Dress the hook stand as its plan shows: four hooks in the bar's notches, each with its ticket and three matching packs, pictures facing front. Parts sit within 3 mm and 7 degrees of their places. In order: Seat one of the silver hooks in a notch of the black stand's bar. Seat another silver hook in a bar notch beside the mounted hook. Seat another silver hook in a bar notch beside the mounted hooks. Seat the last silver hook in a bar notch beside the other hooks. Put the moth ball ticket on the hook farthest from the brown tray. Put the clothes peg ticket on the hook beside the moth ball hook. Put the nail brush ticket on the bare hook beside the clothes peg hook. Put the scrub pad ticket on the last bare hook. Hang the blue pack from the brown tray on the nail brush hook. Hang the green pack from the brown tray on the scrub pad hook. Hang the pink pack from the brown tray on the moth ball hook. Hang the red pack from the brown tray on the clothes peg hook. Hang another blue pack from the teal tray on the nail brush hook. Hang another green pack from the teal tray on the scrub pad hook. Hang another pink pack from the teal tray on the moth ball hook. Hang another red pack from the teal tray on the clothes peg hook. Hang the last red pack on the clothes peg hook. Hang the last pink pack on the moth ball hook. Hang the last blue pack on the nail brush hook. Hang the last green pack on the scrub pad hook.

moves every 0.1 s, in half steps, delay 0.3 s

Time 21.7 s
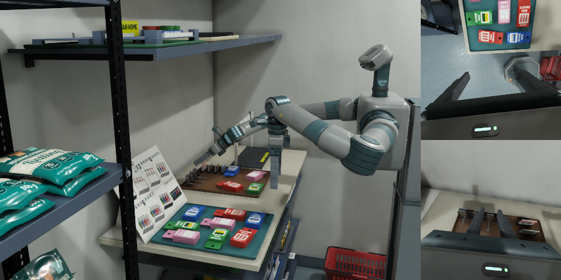C515 R479672765427563526533500594038e596616797 L555634596500600500524500597128e608590534

R484536509
R486532508
R491524506
hold
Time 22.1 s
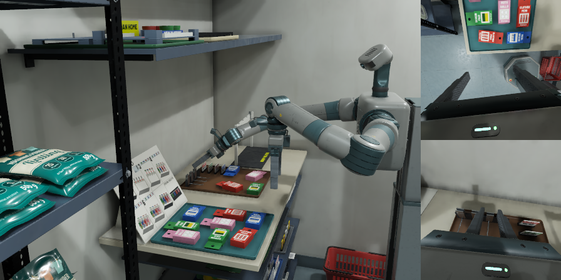C515 R476677767427564526533500594038e596619795 L555634596500600500524500597128e608590534

hold
hold
R504498501500500502496
hold
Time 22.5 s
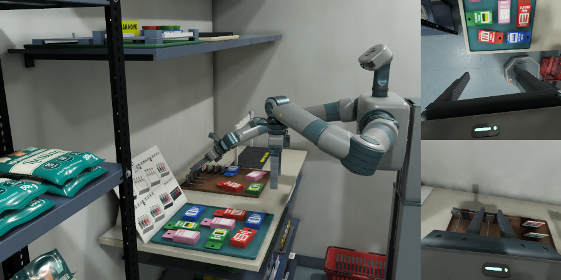C515 R474681767427563526533500594038e595621793 L555634596500600500524500597128e608590534

hold
R502496502500500500496
hold
R502496502500500500496
